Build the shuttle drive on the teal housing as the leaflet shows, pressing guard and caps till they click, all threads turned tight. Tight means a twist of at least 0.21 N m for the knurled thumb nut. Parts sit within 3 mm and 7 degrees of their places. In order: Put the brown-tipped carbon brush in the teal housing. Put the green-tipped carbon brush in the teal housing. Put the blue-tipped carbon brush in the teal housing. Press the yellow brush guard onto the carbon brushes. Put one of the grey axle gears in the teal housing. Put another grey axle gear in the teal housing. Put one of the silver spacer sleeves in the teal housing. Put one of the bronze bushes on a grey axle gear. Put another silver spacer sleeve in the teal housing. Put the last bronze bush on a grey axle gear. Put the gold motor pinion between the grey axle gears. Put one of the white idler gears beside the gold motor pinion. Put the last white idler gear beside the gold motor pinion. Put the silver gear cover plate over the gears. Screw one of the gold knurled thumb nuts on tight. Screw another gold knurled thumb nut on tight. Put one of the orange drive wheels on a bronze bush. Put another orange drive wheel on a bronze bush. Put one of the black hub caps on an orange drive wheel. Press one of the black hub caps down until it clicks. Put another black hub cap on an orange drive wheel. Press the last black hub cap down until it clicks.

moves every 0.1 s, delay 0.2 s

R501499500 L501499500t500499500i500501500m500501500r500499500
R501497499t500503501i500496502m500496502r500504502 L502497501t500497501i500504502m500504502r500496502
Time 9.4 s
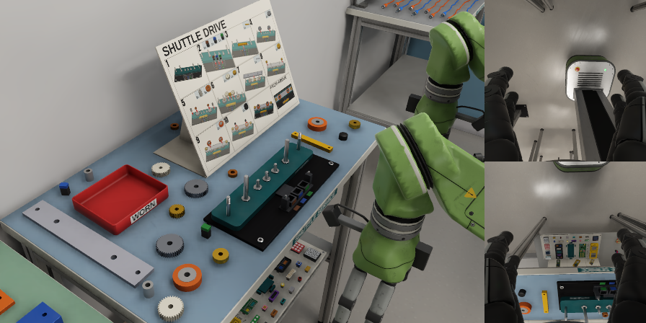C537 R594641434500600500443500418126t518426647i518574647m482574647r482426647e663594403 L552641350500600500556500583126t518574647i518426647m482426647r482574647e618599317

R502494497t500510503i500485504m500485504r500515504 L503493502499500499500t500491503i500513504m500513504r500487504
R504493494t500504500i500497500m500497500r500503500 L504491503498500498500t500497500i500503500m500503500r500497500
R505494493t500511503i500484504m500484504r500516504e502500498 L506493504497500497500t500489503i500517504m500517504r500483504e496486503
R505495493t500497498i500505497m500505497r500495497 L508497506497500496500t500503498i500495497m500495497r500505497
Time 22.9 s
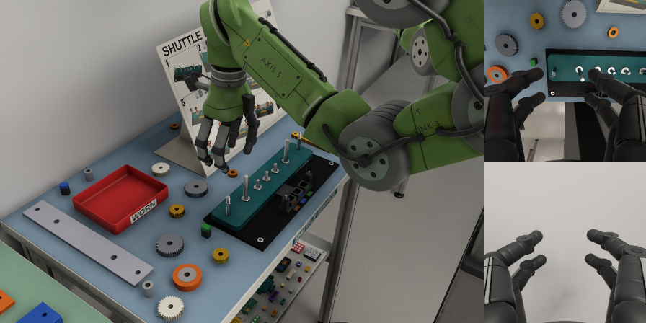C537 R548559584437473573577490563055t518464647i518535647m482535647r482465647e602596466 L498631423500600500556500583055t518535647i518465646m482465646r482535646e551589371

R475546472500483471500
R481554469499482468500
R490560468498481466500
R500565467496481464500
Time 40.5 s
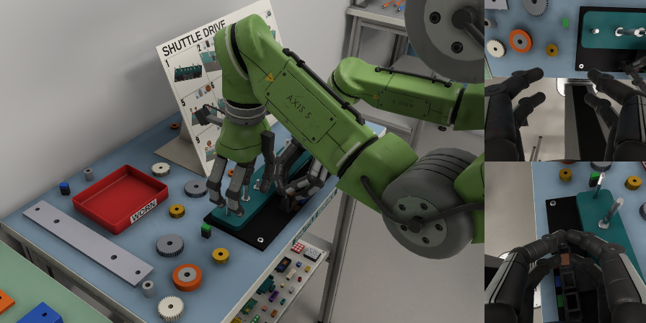C537 R528654426452570447426500567000t518495646i518508646m482512646r482488646e623598420 L505631395500600500556500583055t518535647i518465646m482465646r482535646e559588343

Rt500485501i500513501m500508500r500493500 L482526513501496500500t500496500i500504500m500504500r500496500
Rm500508501r500493501 L479534515501495501500t500497501i500503501m500503501r500497501
Rt500496500i500504500m500504500r500496500 L480536514501495501500t500496501
R501498499 L485532510501496501500t500495500i500504500m500504500r500496500
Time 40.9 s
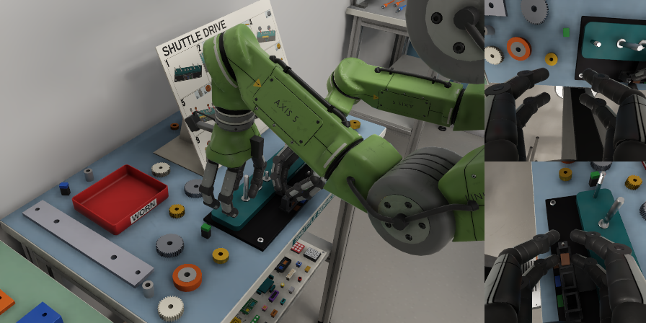C537 R528654426452570447426500567018t518483646i518517646m482517646r482483646e623598420 L501637398500600500553500585041t518529646i518471646m482471646r482529646e555591346

R501496499 L491527506t500495500i500505500m500505500r500495500
R501490499 L496519503t500493498i500509498m500509498r500491498
R501484500500499500500 L499512501t500483494i500523492m500523492r500477492
R499478507503495498500 Lt500498500i500502500m500502500r500498500
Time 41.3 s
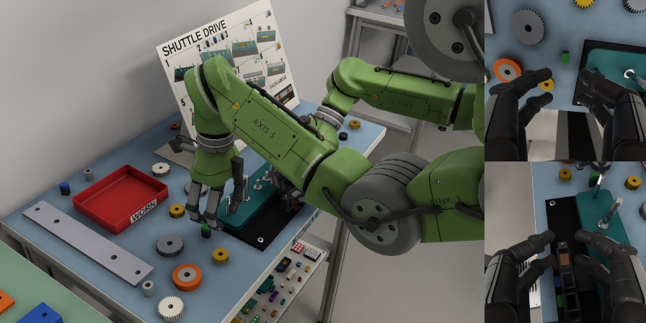C537 R528654426452570447426500567026t518479646i518521646m482520646r482479646e623598420 L494650403500600500548499588031t518523647i518476646m482476646r482524646e550596351

R497476515507490495500 L501502499t500505502i500494503m500494503r500506503
R495479525511483492500 Lt500509503i500489504m500489504r500511504
R495484531514477490500m500501500
R498483534515474491500
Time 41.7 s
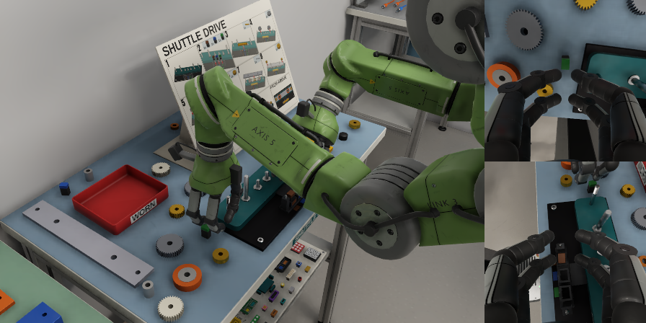C537 R528646429458574447422499562026t518479646i518521646m482520646r482479646e620596422 L493653403500600501548499588016t518517646i518485645m482485645r482515645e550597351

R502481534514472493500
R507479534513471495500
R511480534512470497500t500499500i500501500r500499500
R517486536512470498500
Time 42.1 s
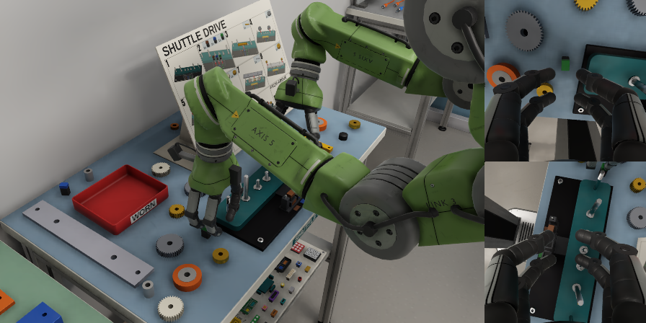C537 R528640442484587453405500532026t518479646i518521646m482521646r482479646e603591432 L493654403500600501548499588025t518521646i518479646m482479646r482521646e550597351

R521494538512470499500
R524504539513471501500
R524513539513471502500
R522519536513471503500
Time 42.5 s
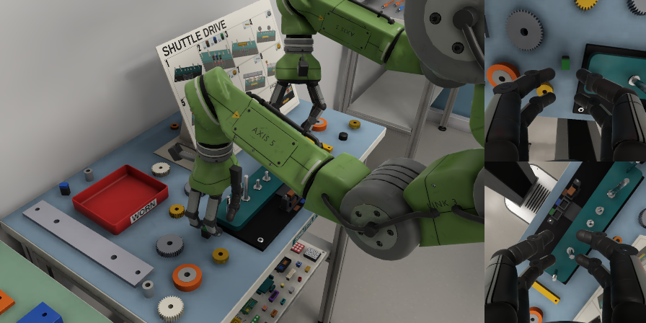C537 R534635458503594465400500491027t518478646i518522646m482521646r482478646e596585437 L493653403499600501548499588025t518521646i518479646m482479646r482521646e550597350

R520521533512471504500e508518497
R518522532512471506500
R518523531511471507500 L501499499
R515523527510475507500
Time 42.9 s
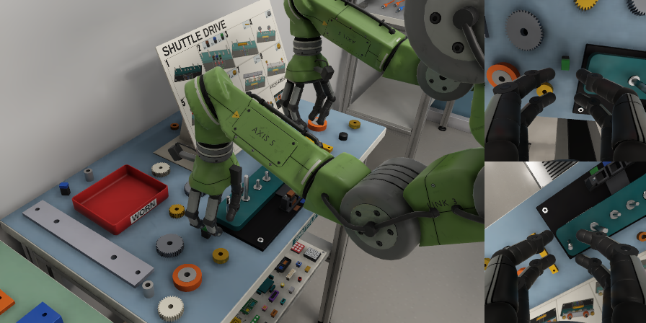C537 R542641473508598484412500453028t518478646i518522646m482521646r482478646e597592438 L493653403500600501548499588025t518521646i518479646m482479646r482521646e550597350

R513522522508479506500
R509519514506486504500
R505514507503493503500
R502507502502497501500
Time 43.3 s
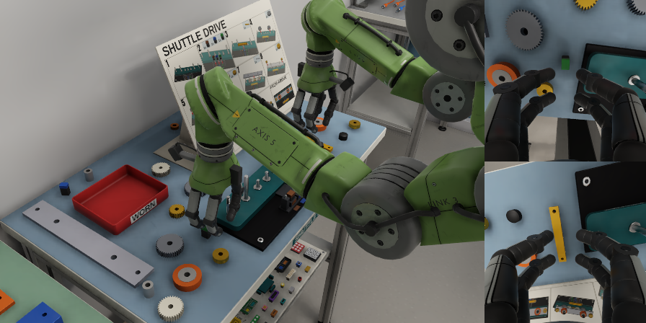C537 R548650485502600498433500425028t518478646i518522646m482521646r482478646e602603436 L493653403499600501548499588025t518521646i518479646m482479646r482521646e550597350

hold
hold
hold
hold
